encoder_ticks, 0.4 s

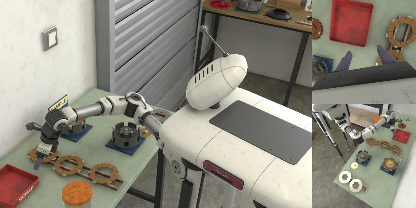R joints 15 101 -79 98 -94 84 46, 717 347 128, 29 24 -92, 64 -77 0, 73. Torso joints 595. Base. Camera -379 978 1202, 53 -65 -55, -75 -66 6
2218,3194,1152,3168,982,3000,2568,73,595,0,0,2048

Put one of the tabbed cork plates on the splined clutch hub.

2216,3190,1149,3146,994,3007,2559,33,595,0,-1,2048
